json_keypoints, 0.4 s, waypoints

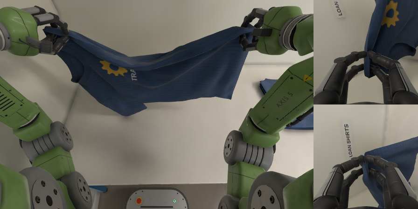R 512 -260 510, 88 1 -47, -47 0 -88, 0, tips 19 -9 146, 18 6 144, -18 10 146, -18 -10 146. L 508 270 510, 86 -23 -46, -37 33 -87, 0, tips 18 10 144, 18 -4 142, -18 -8 143, -18 9 144. Base. Head 0 56. Camera 105 1 742, 56 0 -83, 0 -100 0
{"right": {"points": [406.5, -261.1, 566.5, 517.1, -260.2, 518.8, 507.7, -260.2, 501.2], "thumb": [18.6, -9.3, 145.6], "index": [18.4, 6.2, 144.1], "middle": [-18.4, 9.6, 145.7], "ring": [-18.4, -10.0, 145.8]}, "left": {"points": [404.8, 298.0, 564.9, 504.3, 273.7, 501.5, 511.7, 267.0, 518.9], "thumb": [18.5, 9.8, 144.3], "index": [18.4, -4.3, 142.3], "middle": [-18.4, -7.5, 143.3], "ring": [-18.4, 8.8, 144.3]}, "base": [0.0, 0.0, 0.000], "head": [0.001, 0.970]}

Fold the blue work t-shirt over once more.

{"right": {"points": [406.2, -261.3, 566.7, 516.8, -260.3, 519.1, 507.4, -260.3, 501.5], "thumb": [18.7, 14.1, 131.9], "index": [18.4, -23.1, 124.5], "middle": [-18.4, -24.5, 124.5], "ring": [-18.4, 24.2, 124.2]}, "left": {"points": [403.8, 296.9, 565.3, 503.3, 272.6, 501.9, 510.7, 266.0, 519.3], "thumb": [18.3, -10.4, 133.1], "index": [18.4, 20.9, 127.3], "middle": [-18.4, 20.6, 126.3], "ring": [-18.4, -20.7, 126.4]}, "base": [-0.1, -0.2, 0.000], "head": [-0.001, 0.970]}
